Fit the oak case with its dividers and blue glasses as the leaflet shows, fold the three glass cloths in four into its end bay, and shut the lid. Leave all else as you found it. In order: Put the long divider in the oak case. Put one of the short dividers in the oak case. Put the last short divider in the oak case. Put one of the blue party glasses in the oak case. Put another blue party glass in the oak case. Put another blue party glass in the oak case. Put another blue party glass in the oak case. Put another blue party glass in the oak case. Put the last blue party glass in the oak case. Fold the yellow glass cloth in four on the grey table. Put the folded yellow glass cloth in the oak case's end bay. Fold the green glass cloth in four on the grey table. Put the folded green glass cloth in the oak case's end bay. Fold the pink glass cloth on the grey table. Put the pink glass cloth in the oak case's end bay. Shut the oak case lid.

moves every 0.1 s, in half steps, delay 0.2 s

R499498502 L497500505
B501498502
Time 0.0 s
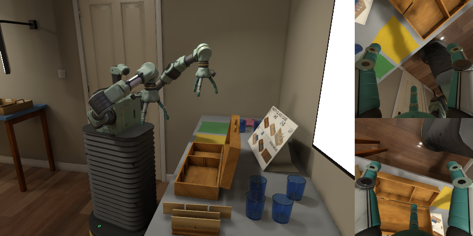C517 R463594552500600500543500590142t500418647i571541647m429541647e412563514 L536572615500600500457500410142t500582647i571459647m429459647e489544658

B502491507
B504482514
B507472521
L492498492 B509463528
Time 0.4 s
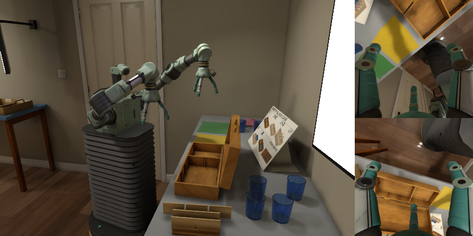C517 R464593552500600500541500591142t500418647i571541647m429541647e414563511 L536572616500600500459500409142t500582647i571459647m429459647e488545656

B512455535
B514448540
B516443545
B517438549
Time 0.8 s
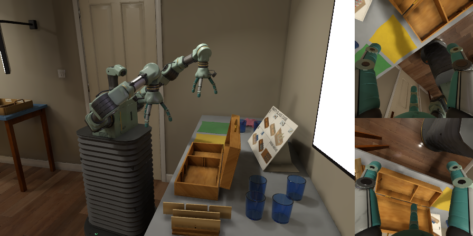C517 R468594542500600500534500594142t500418647i571541647m429541647e420563501 L535572611500600500466500406142t500582647i571459647m429459647e485545650

B518434552
B519431554
B519430555
B520430554
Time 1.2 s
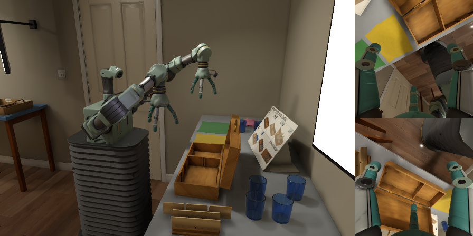C517 R478594527500600500521500598142t500418647i571541647m429541647e435563480 L534572605500600500480500402142t500582647i571459647m429459647e479545637

B519432553
B518435551
B517439548
B515444544
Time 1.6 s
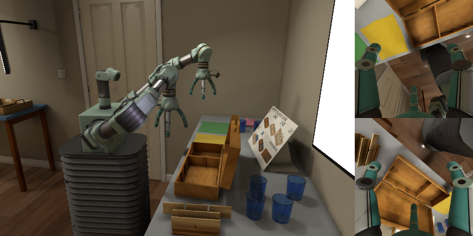C517 R492594510500600500504500600142t500418647i571541647m429541647e460563455 L534572596500600500496500400142t500582647i571459647m429459647e474545618

B513450539
B511458533
B509466526
B506475519
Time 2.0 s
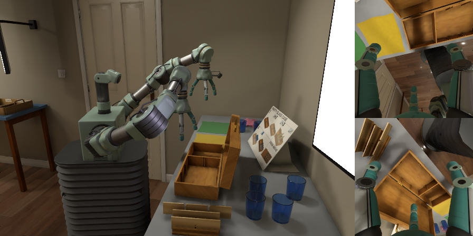C517 R502594501500600500493500600142t500418647i571541647m429541647e477563443 L535572591500600500508500400142t500582647i571459647m429459647e473544606

B504484512
hold
hold
hold
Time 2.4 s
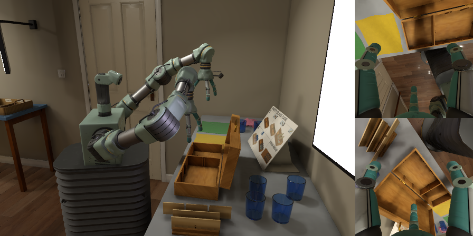C517 R507594498500600500489500599142t500418647i571541647m429541647e484563439 L536572589500600500511500401142t500582647i571459647m429459647e473544602

hold
hold
hold
hold
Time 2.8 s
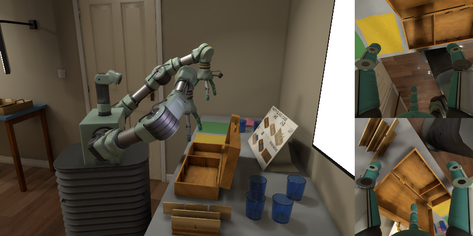C517 R506593499500600500489500599142t500418647i571541647m429541647e483563439 L535572590500600500511500401142t500582647i571459647m429459647e473544602

hold
hold
R497496503
R496488501e503492503 L494490502e505498496
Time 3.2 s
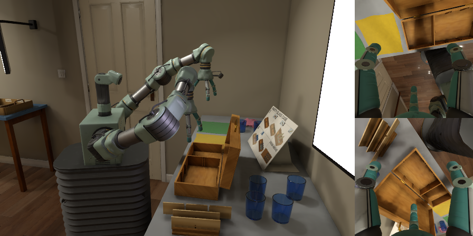C517 R506594498500600500489500599142t500418647i571541647m429541647e483563439 L536572590500600500511500401142t500582647i571459647m429459647e473545602

R498476501e502478501 L494478502e507484496
R498456501e503460503 L494458502e506468492
R497440503e501446504 L494442502e509458481
R497432503e499438504 L494434502e512456476
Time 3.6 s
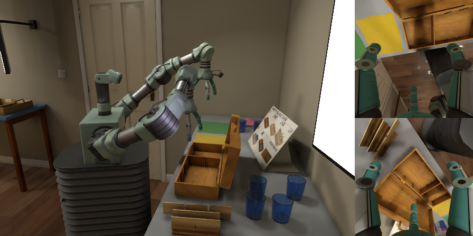C517 R507591498500600500489500599142t500418647i571541647m429541647e483561439 L535570590500600500511500401142t500582647i571459647m429459647e473542602

R496434501e501440504 L496436501e511454480
R498438501e501442504 L496440501e511452487
R498442501e502444501 L496444501e507450494
R499440502e503444503 L494442502e507450494
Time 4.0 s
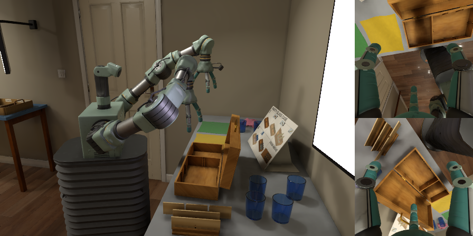C517 R506581498500600500489500599142t500418647i571541647m429541647e483551439 L535559590500600500511500401142t500582647i571459647m429459647e474534599

R497440503e503444503 L494442502e507450494
R496438501e503444503 L492442502e507450496
R496442501e502446501 L492446502e506450498
R496446501e502448501 L494450502e505450503
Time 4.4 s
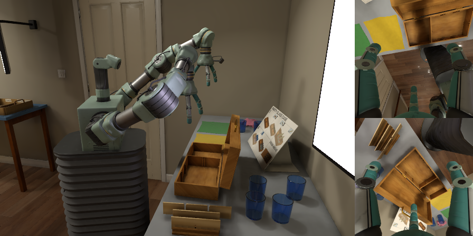C517 R506572498500600500489500599142t500418647i571541647m429541647e483542439 L536550590500600500511500401142t500582647i571459647m429459647e474525598

R497456503e506456500 L494458502e500446521
R497470503 L494472502e501462518
hold
hold
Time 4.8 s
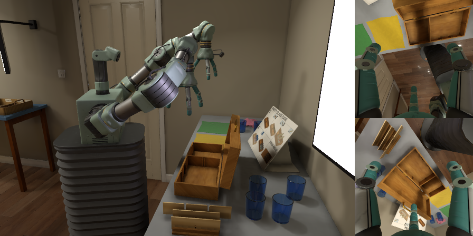C517 R506564498500600500489500599142t500418647i571541647m429541647e483534439 L536543590500600500511500401142t500582647i571459647m429459647e473516601

hold
R498496501
hold
hold
R496500501500496500500t500507500i494497500m506497500
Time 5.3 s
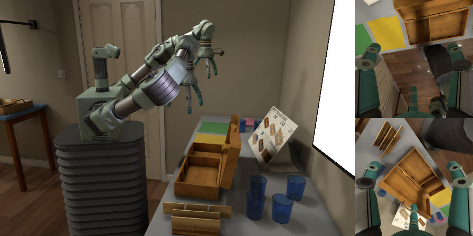C517 R507564498500600500489500599142t500418647i571541647m429541647e483534439 L536543590500600500511500401142t500582647i571459647m429459647e473515602

R498504499500490500500t500512500i490494500m510494500
R498512492500482500500t500511500i490494500m510494500
R501518487500472500500t500509499i491495499m509495499
R501526481500462500500t500506500i491495500m509495500
R502530479500456500500t500505500i490495500m510495500
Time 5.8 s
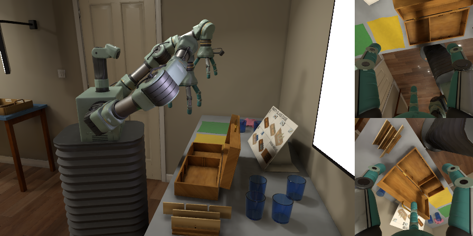C517 R507565497500600500483500599124t500430647i560535647m440535647e483535437 L536542590500600500511500401142t500582647i571459647m429459647e473515602

R502532477500452500500t500505500i490494500m510494500
R502534477500450500500t500507500i490494500m510494500
R502534477500450500500t500508500i490494500m510494500
R502534477499450498500t500508500i490494500m510494500
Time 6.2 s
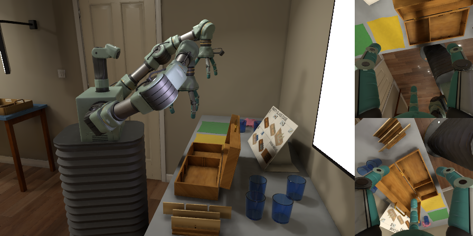C517 R507570494499600500464500593105t500436647i551530647m449529647e482537435 L536542590500600500511500401142t500582647i571459647m429459647e473515602

R502534477499450498500t500508500i490494500m510494500
R502534477499448498500t500508500i490494500m510494500
R502534477500448500500t500509500i489494500m511494500
R502534477500450500500t500511500i489494500m511494500
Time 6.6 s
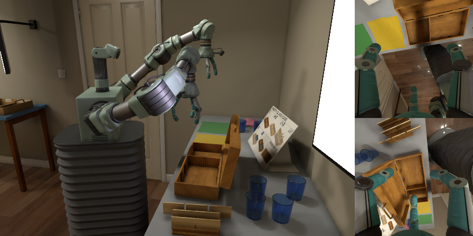C517 R508575490500600500440500580080t500446647i539523647m461523647e480540430 L536542590500600500511500401142t500582647i571459647m429459647e473515602

R502534477500450500500t500512500i489494500m511494500
R502534477500450500500t500512500i490494500m510494500
R502534477500450500500t500512500i495497500m505497500
R502534477500450500500t500513500i496498500m504498500
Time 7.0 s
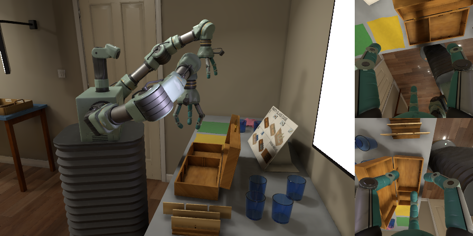C517 R509581486500600500420500560053t500458647i527516647m473516647e479543426 L536542590500600500511500401142t500582647i571459647m429459647e473515602

R502536477500450500500t500504500i498498499m502498499
R502536477500450500500t500507497i489493495m511493495
R502536477500450500500t500504500i499499500m501499500
R501536475499450498500t500508498i493496497m507496497
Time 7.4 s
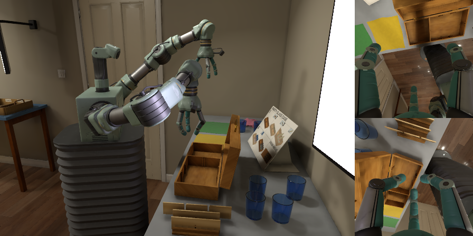C517 R509587482499600500407499536034t500472647i521512647m479512647e477546423 L536542590500600500511500401142t500582647i571459647m429459647e473515602

R501540475499450498500t500513495i487493493m513493493
R501542475499450498500t500501500i501501500m499501500
R503548474500450500500t500496502i508505503m492505503
R503550474500448500500
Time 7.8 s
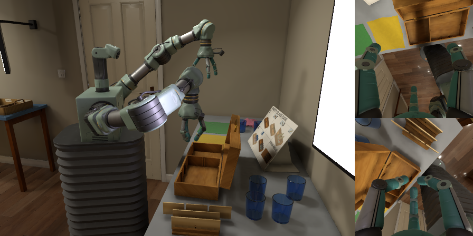C517 R510594478500600500400500506009t500483643i509505642m491505642e474551419 L536542590500600500511500401142t500582647i571459647m429459647e473515602

R503554474500448500500t500497502
R503554474500450500500
R503554474500450500500
R503554472500450500500
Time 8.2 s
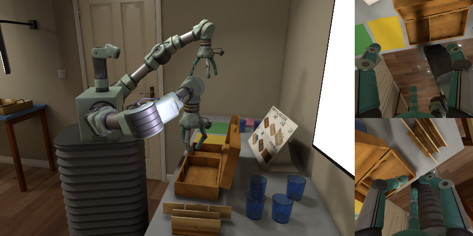C517 R511603473500600500402500478030t500477646i519511646m481511646e472555415 L536542590500600500511500401142t500582647i571459647m429459647e473515602

R503554472500450500500
R503554472500450500500
R503554474499450498500
R503554474499450498500
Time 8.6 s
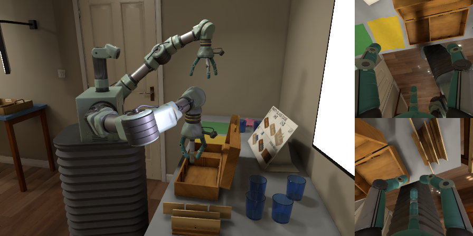C517 R512612469499600500412499452030t500477647i520512646m480512646e469559413 L536542590500600500511500401142t500582647i571459647m429459647e473515602

R505554474499450498500
R505552474500450500500
R503554472500450500500
R503554472500450500500
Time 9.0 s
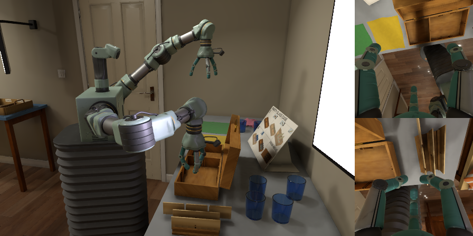C517 R513620465500600500426500433030t500477647i520512646m480512646e468562411 L536542590500600500511500401142t500582647i571459647m429459647e473515602

R503554472500450500500
R504554472500450500500
R505554474500450500500
R503552474499450498500
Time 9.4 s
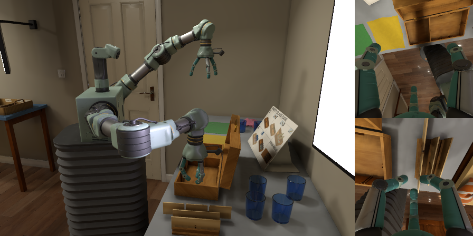C517 R514629460499600500447500415030t500477647i520512646m480512646e466566409 L536542590500600500511500401142t500582647i571459647m429459647e473515602

R502548477499452498500
R502542479499458498500
R501534483500468500500
R501522487500478500500
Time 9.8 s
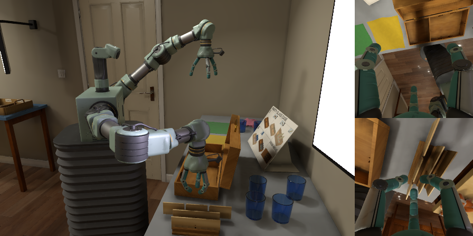C517 R515638456500600500472500404030t500477647i520512646m480512646e464569408 L536542590500600500511500401142t500582647i571459647m429459647e473515602

R498512494
R498504499500494500500
hold
hold
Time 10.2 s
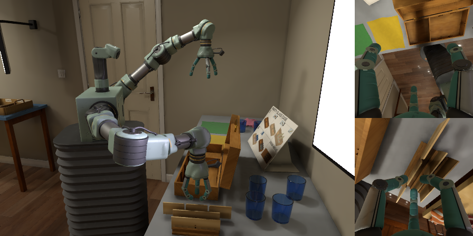C517 R515642453499600500487500401030t500477647i520512646m480512646e463570407 L536542590500600500511500401142t500582647i571459647m429459647e473515602

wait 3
R497494503
hold
R497492503
R497494503
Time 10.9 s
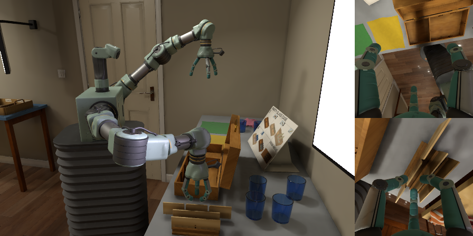C517 R515643453499600500487500401030t500477647i520512646m480512646e463570407 L536542590500600500511500401142t500582647i571459647m429459647e473515602

hold
hold
R498502501
R498508501
R498520501
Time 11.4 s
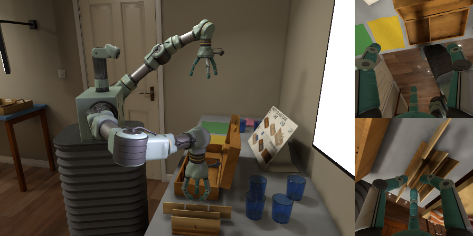C517 R515642453499600500487500401030t500477647i520512646m480512646e463570407 L536542590500600500511500401142t500582647i571459647m429459647e473515602

R498530501
R498542501
R498550501501498498500
R498552501e510514506
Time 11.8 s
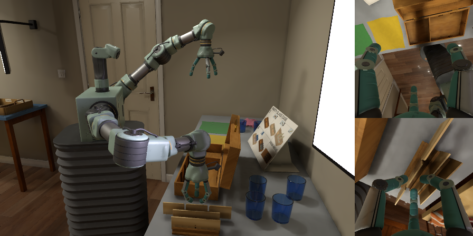C517 R515646453499600500488500401030t500477647i520512646m480512646e464571407 L536542590500600500511500401142t500582647i571459647m429459647e473515602

R498548501
R498536501
R498524501
hold
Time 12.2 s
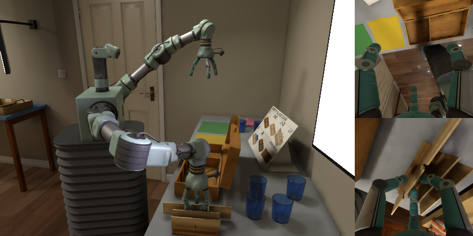C517 R515655453500600500488500401030t500477647i520512646m480512646e465574408 L536542590500600500511500401142t500582647i571459647m429459647e473515602

hold
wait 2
Rt500505500i498499501m502499501
Ri497498501m503498501
Rt500506499i496498500m504498500
